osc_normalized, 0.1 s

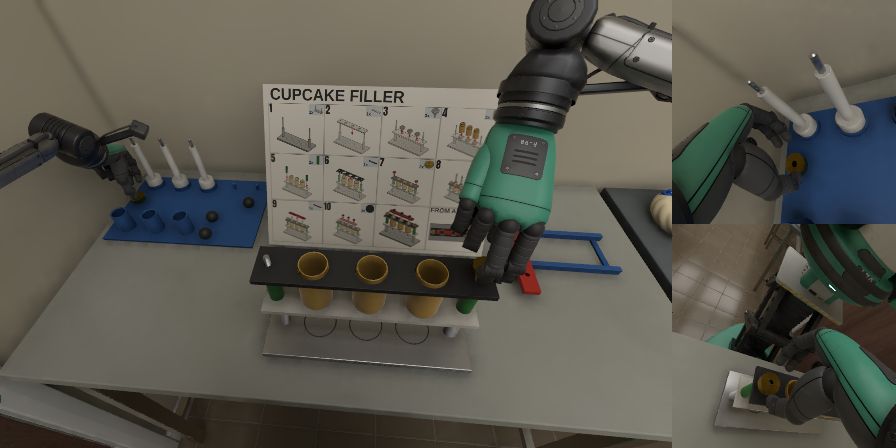R 372 -114 1024, 0 0 -100, -98 18 0, 39, tips 15 20 124, 24 74 126, 6 74 125, -10 41 66, -21 39 60. L 573 569 847, 0 0 -100, -83 -55 0, 40, tips 15 -19 124, 24 -75 125, 6 -74 125, -10 -40 66, -21 -39 59. Base. Head 11 43. Camera 123 15 1322, 65 14 -75, 19 -98 -2

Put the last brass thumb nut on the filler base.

[0.000, 0.000, 0.000, 0.000, 0.000, 0.000, 0.17, 0.000, 0.000, 0.000, 0.000, 0.000, 0.000, 0.000, 0.000, 0.000, 0.000, 0.000, 0.000, 0.000, 0.000, 0.000, -0.018, -0.003, -0.013, 0.000, 0.000, 0.000, 0.17, 0.000, 0.000, 0.000, 0.000, 0.000, 0.000, 0.000, 0.000, 0.000, 0.000, 0.000, 0.000, 0.000, 0.000, 0.000, 0.000, 0.000, 0.000, 0.000, 0.000]
